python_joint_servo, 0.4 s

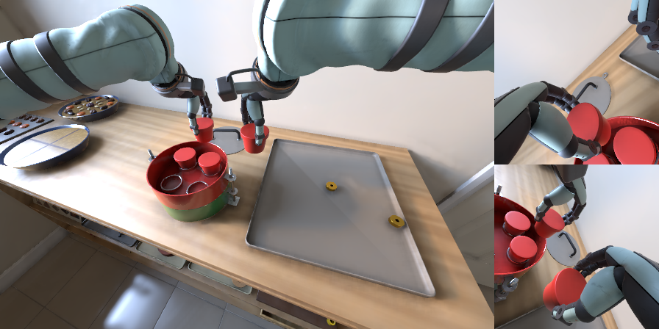R joints 131 49 -82 102 113 -86 90, 519 15 222, 0 0 -100, 94 35 0, 52, tips 13 7 104, 18 71 105, 4 72 105. L joints 112 67 -69 103 108 -93 82, 586 145 198, 0 0 -100, -99 16 0, 52, tips 13 -7 104, 18 -72 105, 3 -72 105. Torso joints 150. Base. Head 4 29. Camera 219 5 413, 72 6 -69, 7 -100 -2
right.servo_j([2.293, 0.860, -1.425, 1.777, 1.974, -1.506, 1.572])
right.gripper.move(0.052)
right.move_thumb(0.013, 0.007, 0.104)
right.move_index(0.018, 0.071, 0.105)
right.move_middle(0.004, 0.072, 0.105)
left.servo_j([1.947, 1.174, -1.203, 1.791, 1.881, -1.625, 1.432])
left.gripper.move(0.052)
left.move_thumb(0.013, -0.007, 0.104)
left.move_index(0.018, -0.072, 0.105)
left.move_middle(0.003, -0.072, 0.105)
torso.move(0.150)
base.move(0.000, 0.000, 0.000)
head.move(0.068, 0.504)

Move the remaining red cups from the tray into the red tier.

right.servo_j([2.288, 0.878, -1.422, 1.791, 1.973, -1.502, 1.568])
right.gripper.move(0.037)
right.move_thumb(0.014, 0.025, 0.102)
right.move_index(0.017, 0.060, 0.104)
right.move_middle(0.004, 0.065, 0.104)
left.servo_j([1.957, 1.160, -1.208, 1.787, 1.883, -1.634, 1.443])
left.gripper.move(0.038)
left.move_thumb(0.014, -0.025, 0.102)
left.move_index(0.016, -0.060, 0.104)
left.move_middle(0.003, -0.066, 0.104)
base.move(-0.007, 0.099, 0.123)
head.move(0.068, 0.506)
